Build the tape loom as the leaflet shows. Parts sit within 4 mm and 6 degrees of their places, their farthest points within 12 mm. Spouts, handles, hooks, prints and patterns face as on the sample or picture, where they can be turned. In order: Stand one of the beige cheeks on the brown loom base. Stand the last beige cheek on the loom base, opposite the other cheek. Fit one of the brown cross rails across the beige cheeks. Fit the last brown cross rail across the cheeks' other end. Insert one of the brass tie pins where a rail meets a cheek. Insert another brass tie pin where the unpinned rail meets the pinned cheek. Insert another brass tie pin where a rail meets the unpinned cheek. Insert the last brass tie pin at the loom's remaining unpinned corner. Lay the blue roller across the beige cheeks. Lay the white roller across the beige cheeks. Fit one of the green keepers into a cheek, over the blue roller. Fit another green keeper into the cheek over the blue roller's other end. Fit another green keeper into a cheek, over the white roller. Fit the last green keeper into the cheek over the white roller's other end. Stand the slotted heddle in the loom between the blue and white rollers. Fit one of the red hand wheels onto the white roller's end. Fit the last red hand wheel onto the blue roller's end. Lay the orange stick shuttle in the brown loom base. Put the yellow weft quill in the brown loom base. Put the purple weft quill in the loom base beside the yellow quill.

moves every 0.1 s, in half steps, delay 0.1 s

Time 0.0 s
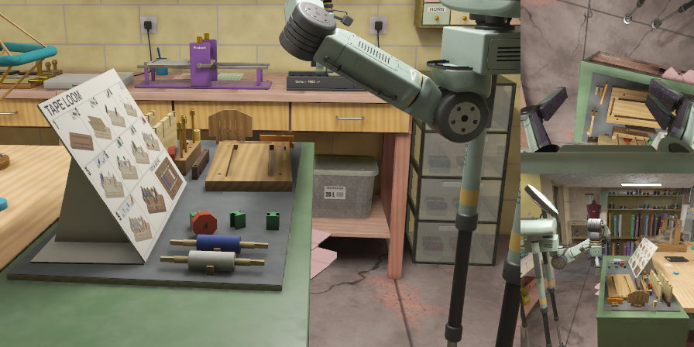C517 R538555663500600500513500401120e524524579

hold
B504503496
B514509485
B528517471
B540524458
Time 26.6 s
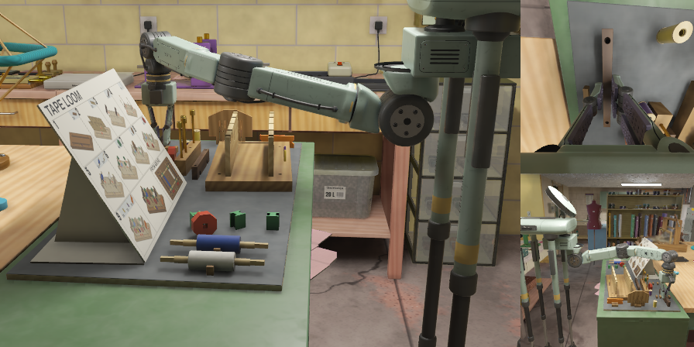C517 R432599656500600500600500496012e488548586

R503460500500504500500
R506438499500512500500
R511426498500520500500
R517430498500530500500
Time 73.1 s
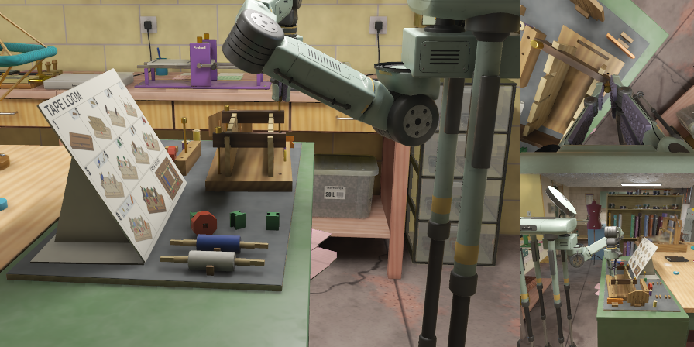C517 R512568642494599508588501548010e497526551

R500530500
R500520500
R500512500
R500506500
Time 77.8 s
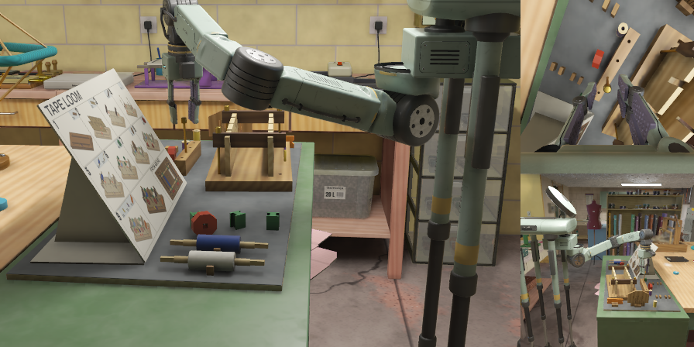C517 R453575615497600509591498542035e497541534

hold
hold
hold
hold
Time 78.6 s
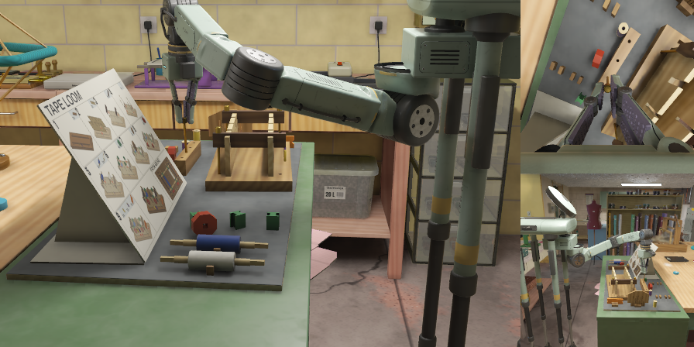C517 R454575615497600509591498542010e497541534

R499474502
R499460502
R500452500
R503444500
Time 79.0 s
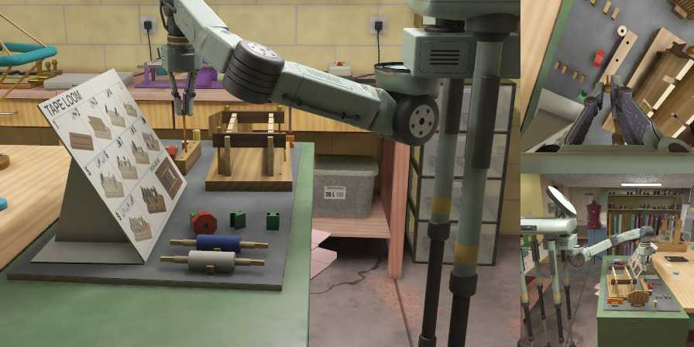C517 R453569615497600509591499542010e497539535

R508440496
R528436483
R551434468502498501500
R568442456
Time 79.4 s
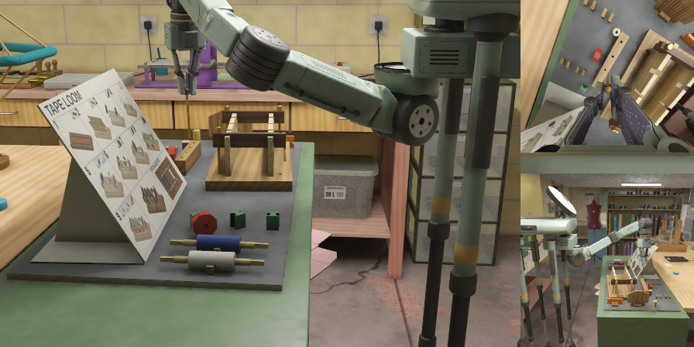C517 R457556613497599510591499542010e499533536

R579452451502498501500
R583462449500496500500
R584468448500496500500
R587472447500496500500
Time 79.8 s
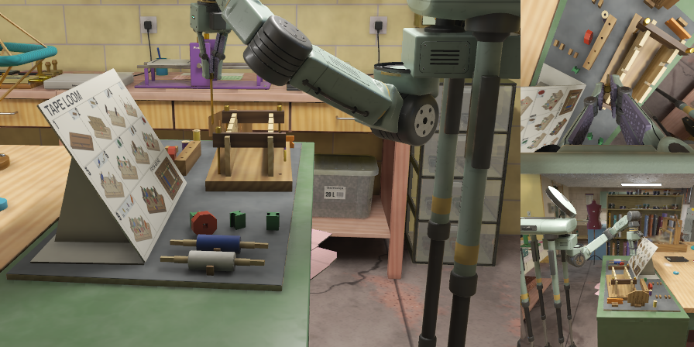C517 R474546603495599511589500545010e508528524

R588474446
R589474444500496500500
R589476444
R585482446500498500500e564496448
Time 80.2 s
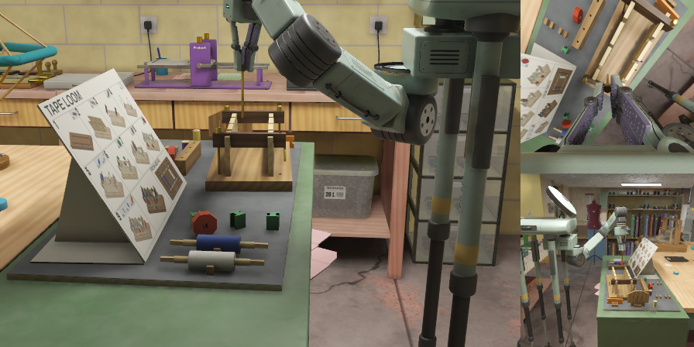C517 R492540591492599511588501547010e519527512

R583488449501498498500e577490447
R571500458501498498500
R555514466
R533526479
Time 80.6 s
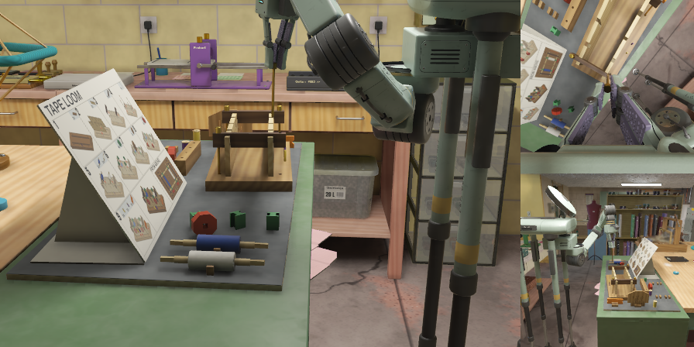C517 R509539581492599512588502548010e533526501

R514528491
R504522498e513506490
R500514500e520494493
Re522488494
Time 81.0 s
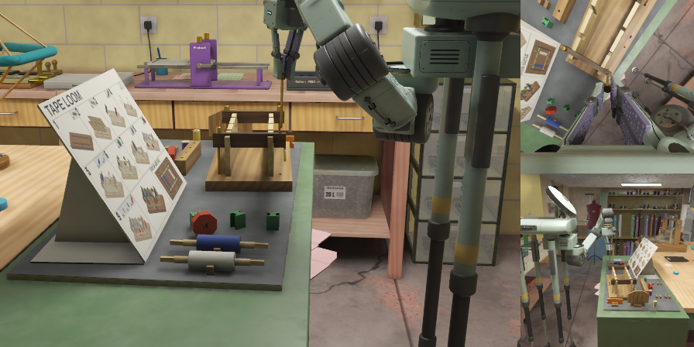C517 R512544579493599512588501548010e537530498

hold
Re513490500
hold
hold
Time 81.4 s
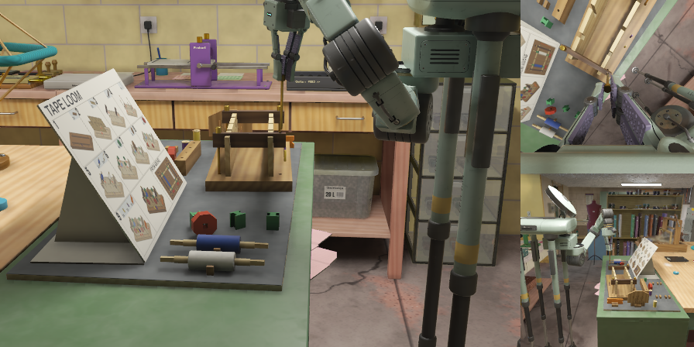C517 R512545579493599512588501548010e540528497

hold
R495504504498498499500
R492506507495498496500
R494508505
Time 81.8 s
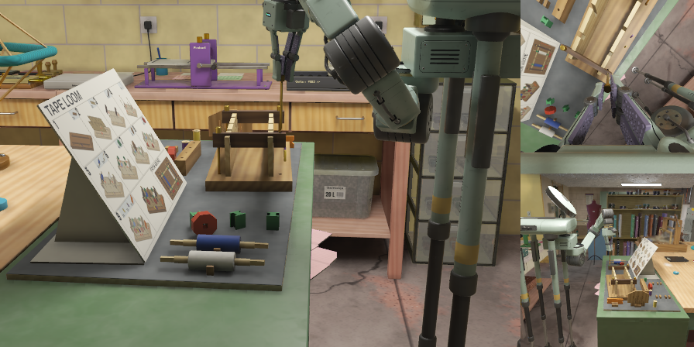C517 R511545580493599511587501549010e541527497

R499508502
R500510500
R500514500
R500518500
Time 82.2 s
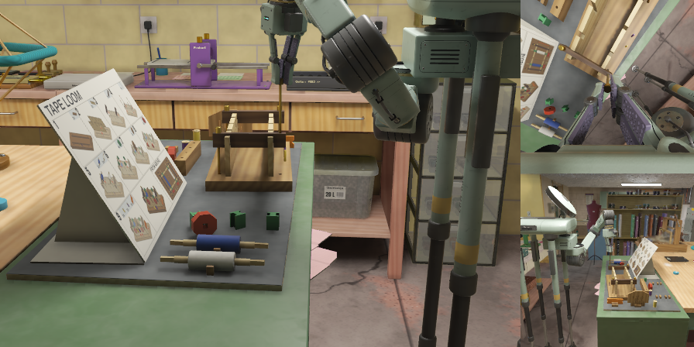C517 R511547580494599510587500549010e540527498

R500522500
R500530500
R500536500
R500538500
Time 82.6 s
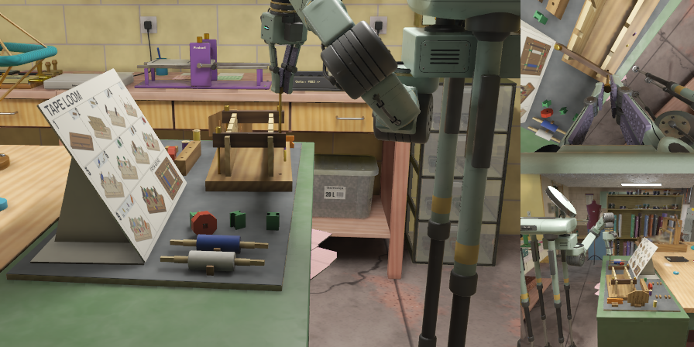C517 R511552580494599510587501549010e539529497

R500538500
R500540500
R500538500
R500538500
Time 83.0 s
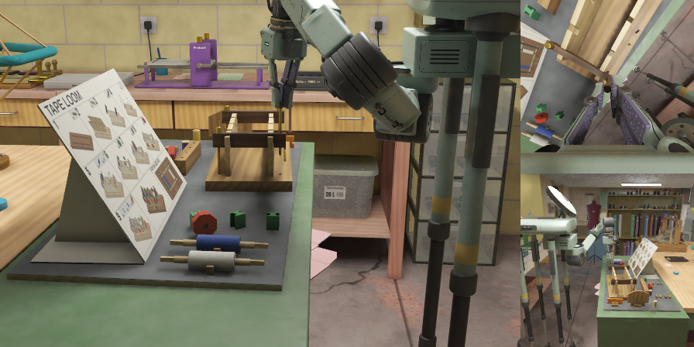C517 R511560580494599510587501549010e539533495

R500538500
R500538500
R500538500
R500536500
